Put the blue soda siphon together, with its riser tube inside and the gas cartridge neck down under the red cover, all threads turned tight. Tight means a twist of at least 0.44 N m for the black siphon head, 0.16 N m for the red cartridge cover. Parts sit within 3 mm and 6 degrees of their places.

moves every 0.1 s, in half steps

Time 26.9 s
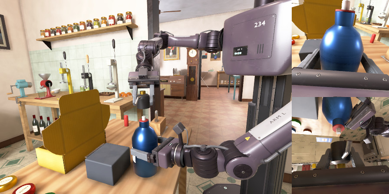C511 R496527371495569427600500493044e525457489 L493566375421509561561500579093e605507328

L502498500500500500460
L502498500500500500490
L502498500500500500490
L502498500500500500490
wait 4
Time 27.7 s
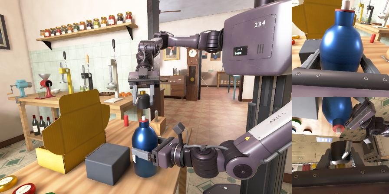C511 R496527371495569427600500493044e525457490 L493566375421509561561500579092e605507328

R502514500
R502530500
R502542502
R502544502
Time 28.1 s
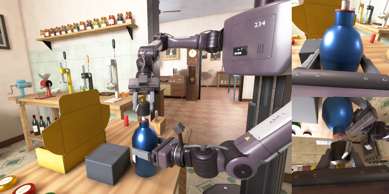C511 R495535371495569428600500493044e524460489 L493566375421509561561500579092e605507328

R504536501
R504524499
R502516500
R502512502500500502517
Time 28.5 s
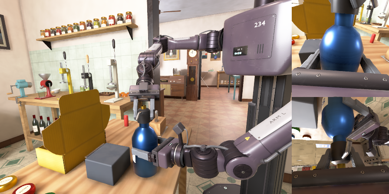C511 R496540371495569427600500493044e524463487 L493566375421509561561500579092e605507328

hold
hold
hold
hold
hold
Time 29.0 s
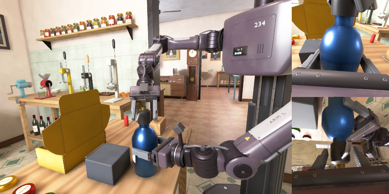C511 R496541371495569428600500493061e524463487 L493566375421509561561500579092e605507328

R502500500504500499500
R502502500522500497500e494470454
R502502502542500497500
R502500502553500497500
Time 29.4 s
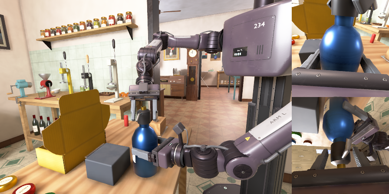C511 R496542371496580440600500493061e523457479 L493566375421509561561500579092e605507328

R503500505556500496500
R502500508556500496500
R502498508556500496500
R504498507553500497500
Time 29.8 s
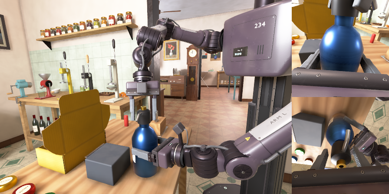C511 R495542372499598478600499493061e527448453 L493566375421509561561500579092e605507328

R503494505547500498460
R505494503529500500460
R504496501508500500460
R501500506500500500460 L502498502
